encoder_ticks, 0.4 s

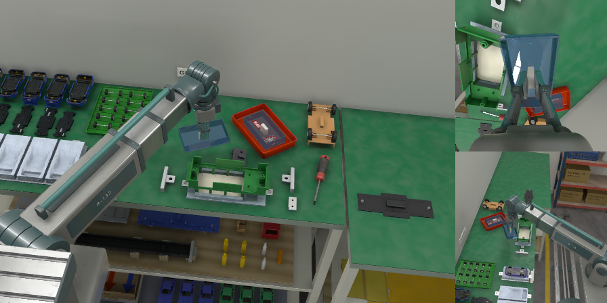R joints 30 96 75 75 0 -92 37, 589 -311 129, 6 -3 -100, 92 38 5, 10. Torso joints 599. Base. Camera -562 -425 1337, 67 2 -74, 9 -99 5
2391,3143,75,75,2053,998,2474,10,599,0,0,2048

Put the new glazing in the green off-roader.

2503,3143,52,52,2062,1024,2599,8,599,0,0,2048
